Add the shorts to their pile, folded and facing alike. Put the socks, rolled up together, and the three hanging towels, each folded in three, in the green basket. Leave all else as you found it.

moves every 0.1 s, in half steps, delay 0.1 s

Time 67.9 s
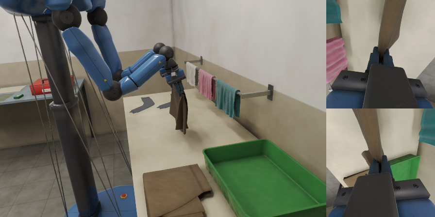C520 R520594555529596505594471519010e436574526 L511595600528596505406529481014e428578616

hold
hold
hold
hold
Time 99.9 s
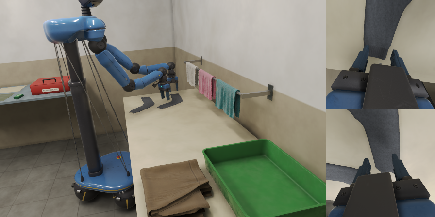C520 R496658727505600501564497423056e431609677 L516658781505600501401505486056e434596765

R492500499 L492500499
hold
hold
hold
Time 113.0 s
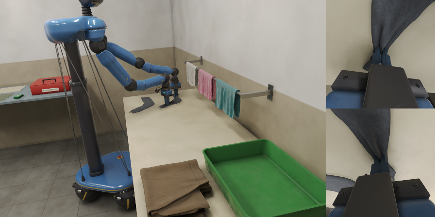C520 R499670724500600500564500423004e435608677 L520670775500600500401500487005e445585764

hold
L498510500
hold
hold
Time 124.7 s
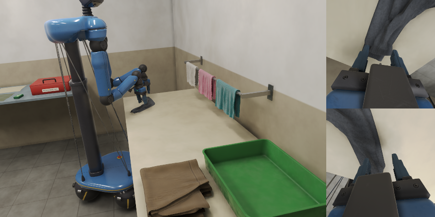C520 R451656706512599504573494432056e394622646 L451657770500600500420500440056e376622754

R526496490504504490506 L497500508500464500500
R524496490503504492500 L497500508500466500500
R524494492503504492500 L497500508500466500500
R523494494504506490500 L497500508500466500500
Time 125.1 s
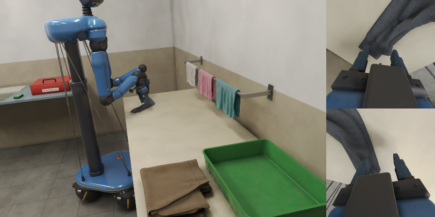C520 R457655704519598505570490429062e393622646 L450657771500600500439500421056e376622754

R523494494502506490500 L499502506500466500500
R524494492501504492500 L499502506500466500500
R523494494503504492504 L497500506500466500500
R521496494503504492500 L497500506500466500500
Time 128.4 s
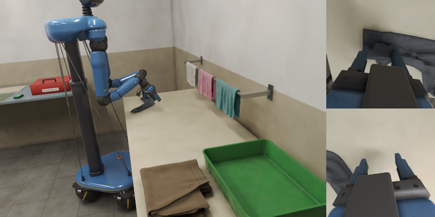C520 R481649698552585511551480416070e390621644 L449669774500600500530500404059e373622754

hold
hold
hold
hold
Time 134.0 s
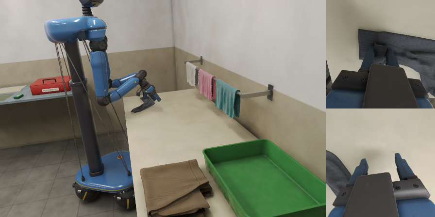C520 R480649698552585511551480416070e390621644 L449669774500600499529499404032e373622754

L500504502502500500490
hold
L500504500502500502490
hold
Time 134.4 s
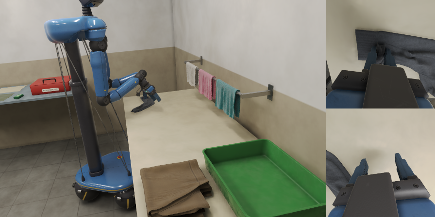C520 R481649698552585511551480416070e390621644 L449669774500600499529499404022e373622754

hold
hold
L500506502
hold
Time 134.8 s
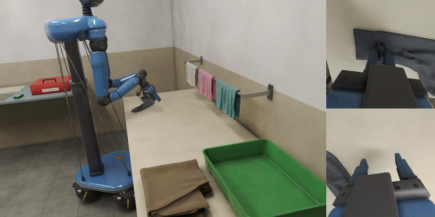C520 R480649698552585511551480416070e390621644 L449669774500600499529500404018e373622754

L500504502500500500491
L500504502500500500491
L498504502500500500495
L498504502502500500495
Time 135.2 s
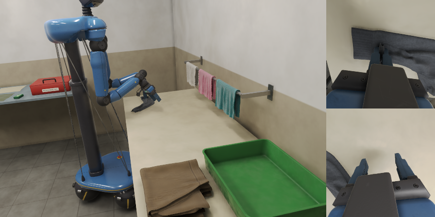C520 R481649698552585511551480416070e390621644 L449669774500600499529499404005e373622754

hold
L500506500
hold
L500504502500500500490
hold
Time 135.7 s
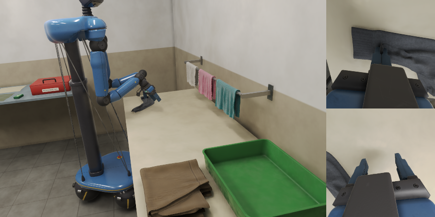C520 R480649698552585511551480416070e390621644 L449669774500600500529500404005e373622754

hold
hold
hold
hold
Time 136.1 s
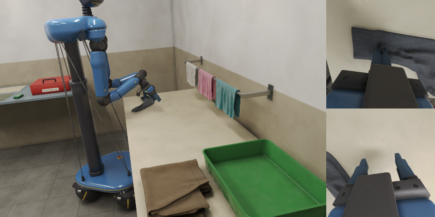C520 R480649698552585511551480416070e390621644 L449669774501600499529499404004e373622754

hold
L498506500
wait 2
L497500504500498502510
L497496506500498502515
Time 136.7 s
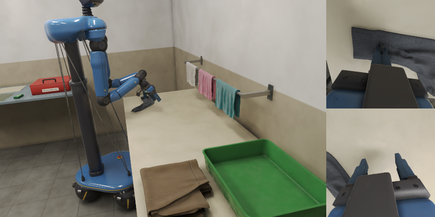C520 R481649698552585511551480416070e390621644 L449669774500600499529499404004e373622754

L499494506498500502500
L499494506498500502525
L497496508
L496500510500500500509
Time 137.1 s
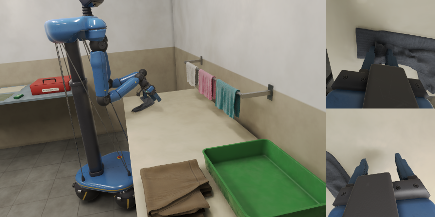C520 R481649698552585511551480416070e390621644 L449668776499600498530498405029e373622754

L496500511498500500500
L496500513498500500510
L496500513
L496502511498500500509
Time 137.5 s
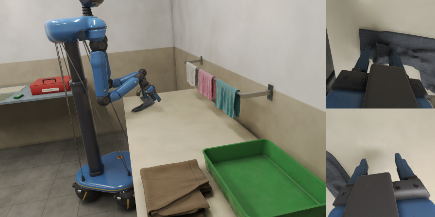C520 R481649698552585511551480416070e390621644 L448668779500600497530497405048e373622754

L496502510
L499500506
hold
hold
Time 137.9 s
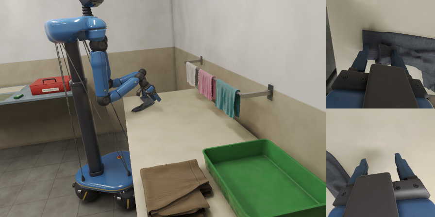C520 R481649698552585511551480416070e390621644 L447669780500600496530496405057e374622754

hold
L500500500498500500500
L500502498
L501504496498500498500
L501506496
hold
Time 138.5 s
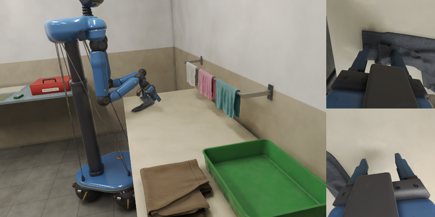C520 R481649698552585511551480416070e390621644 L448669779501600495530495405057e373622754

L500504500
hold
L500504500
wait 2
L500506500498500500488
hold
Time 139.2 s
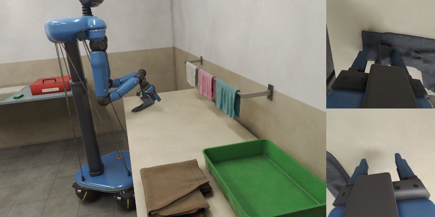C520 R480649698552585511551480416070e390621644 L448670779501600495530495405057e373622754

hold
hold
L500504498498500502490
hold
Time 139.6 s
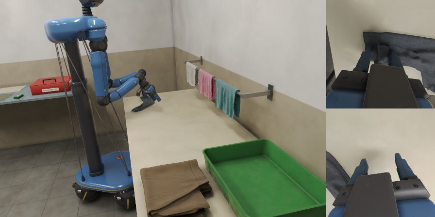C520 R480649698552585511551480416070e390621644 L448670779501600494530494405036e374622754

L498504500496500499500
L498504500
L500506500498500500491
L500506498498500500500
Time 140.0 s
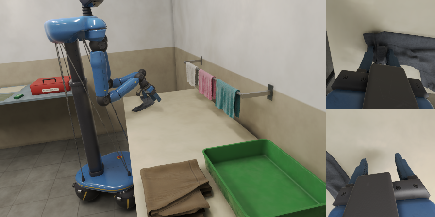C520 R481649698552585511551480416070e390621644 L448670779501600493530493405027e374622754

hold
hold
L498506500498500500491
L498506498496500499500
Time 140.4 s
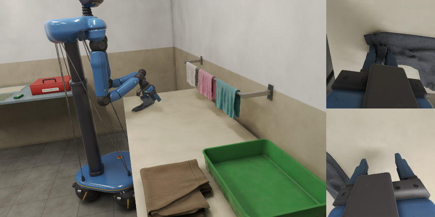C520 R480649698552585511551480416070e390621644 L448670779502600492529492405018e373622754

L498504500496500499500
L498506500
L500506500498500502482
hold
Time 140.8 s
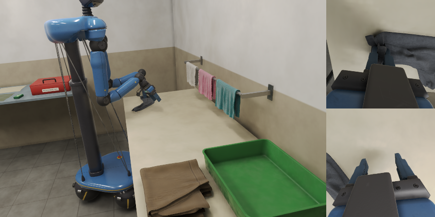C520 R480649698552585511551480416070e390621644 L448670779502600490529490405007e374622754

hold
L498506500
L498508500
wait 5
R500498500 L498504500
R500488500e498486500 L498494500e498488500
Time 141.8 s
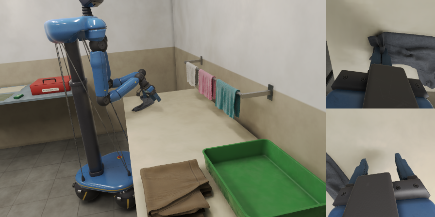C520 R480649698552585511551480416070e390621644 L448670779502599490529490405007e374622754

R500472500e498470500 L500478500e498470500
R500458500e500460500 L500462498e500460500
R500450500e502458502 L500448498e500458500
R500448500e502458502 L498446500e500458500
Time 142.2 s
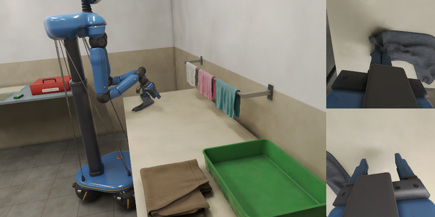C520 R481641698552585511551480416070e390614644 L448662779502599490529490405007e374614754

R500454500e500458500 L500454500e500458500
R500458500e500458500 L500458500e500458500
R500458500e500458500 L500458500e500458500
R500460500e498458500 L500460502e500458500
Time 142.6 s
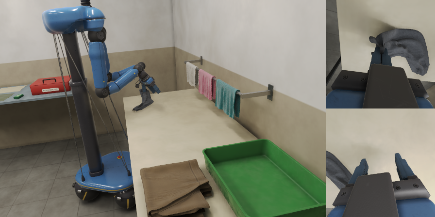C520 R481631698552585511551480416070e390604644 L448652779502599490529490405007e374605754

R500460500e498458500 L500460500e500458500
R500460500e498458500 L500460500e500458500
R500468500e496458497 L500468500e498458500
R500484500e496470497 L500484500e498472500
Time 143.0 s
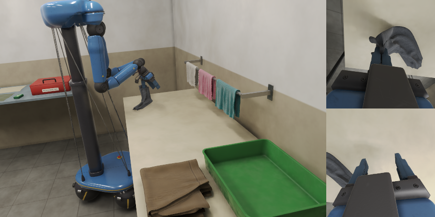C520 R481622698552585511551480416070e390595644 L448643779502599490529490405007e374595754

hold
hold
hold
hold
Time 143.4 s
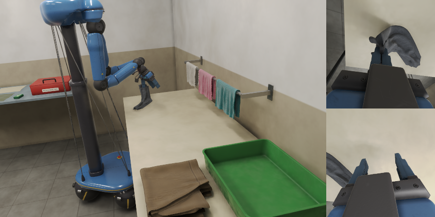C520 R481622698552585511551480416070e390594644 L448643779502599490529490405007e374594754

hold
R500498500493488495500 L505486497501498496500
R502498500486474489500 L510472492499496492500
R502498500482472489500 L510468490499496492500
R500498500482474489500 L510470490499498492500
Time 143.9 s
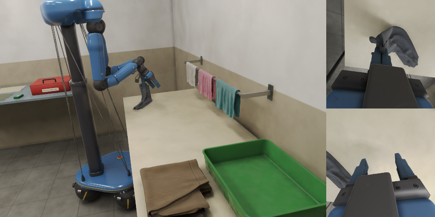C520 R481622698554583511559472425070e389594643 L449639778506599490531488406007e373594754

R502500500482476487500 L512470488499498492500
R502500500482478487500 L512470488497496491500
R502500500482478489500 L512470490497496491500
R502500500482478489500 L512470492499496492500
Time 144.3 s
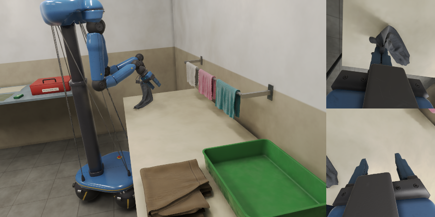C520 R481622698560579510568456441070e387593641 L452633775512599489532486406007e372594753

R500500498482480489500 L512472490500498490500
R500500498482480489500 L512472490500498490500
R502500500480478488500 L512470490499496492500
R502500500480478488500 L510472490499496492500
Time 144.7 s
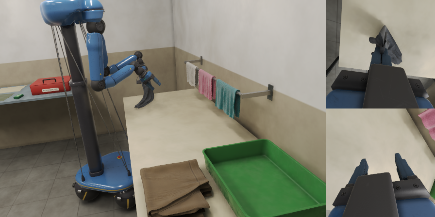C520 R482622698565575509572443460070e386593639 L454627773519598489533483407007e372594753

R502502498480480488500 L512472490497496491500
R502502498480482488500 L512472490497496491500
R502500500478482488500 L512472490499498492500
R502500500478480488500 L512472490499498492500
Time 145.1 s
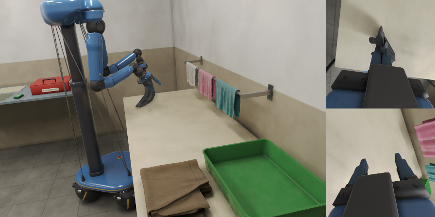C520 R482622698570571508571432481070e385593637 L457620771526596489534480408007e372594753

R502502500478480488500 L512474490497496491500
R502502500478480488500 L510474490498496489500
R500502500478482488500 L510474490500496490500
R500502500478482488500 L512474490499498492500
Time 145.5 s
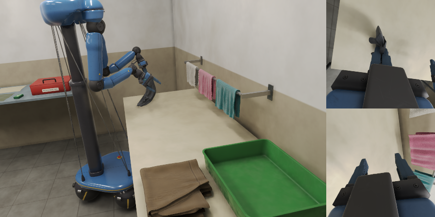C520 R483623698575565507565424505070e384592635 L459615769533594489535477409007e371594753

R502502500478482488500 L512474490497498491500
R502502500476482488500 L512474490497496491500
R502502500476482488500 L510474490499496492500
R502504500475482490500 L512474488499496492500
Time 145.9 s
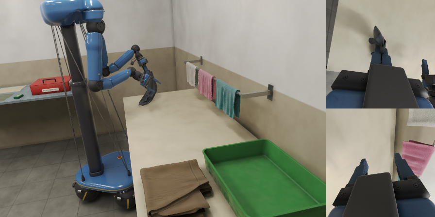C520 R483623698580559506556422527070e383592634 L462609767539592489536474410007e372594753

R502504500475482490500 L512474488497496491500
R502504500476482488500 L512474490498498489500
R502502500476482488500 L512476490500498490500
R500502500474482487500 L510476490499496492500
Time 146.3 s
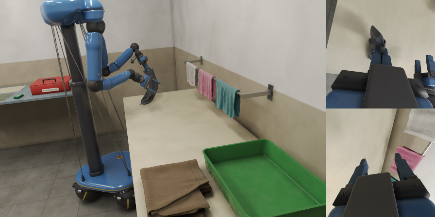C520 R484624698584553507544424549070e383592632 L464603764545588489536471411007e372594753

R500502500473484489500 L510476490497496491500
R502504500473484489500 L512476490497496493500
R502504500474484487500 L512476490497498495500
R502504502474484487500 L510476490497498495500
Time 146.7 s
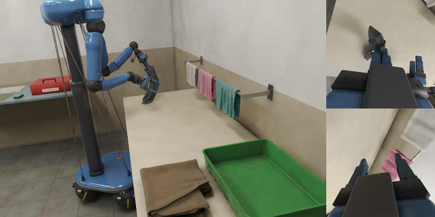C520 R484625698588547508530433568070e382591631 L467598762550586490536468413007e374594754

R502504502473484489500 L508476489497498495500
R500504500473484489500 L510476490496498497500
R500504500473484489500 L510476490496498497500
R502504502474484487500 L510474490496496497500
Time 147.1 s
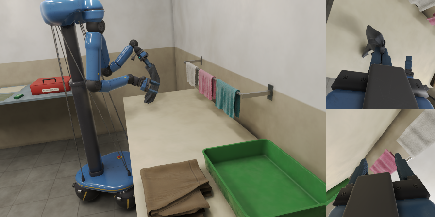C520 R484626698591541510515447583070e382591630 L469593760553584489537465414007e378594755

R502504502472484487500 L510474490496496497500
R502504502471484489500 L510474492496498497500
R502504500473486489500 L510476492495498495500
R500502500473486489500 L510474490
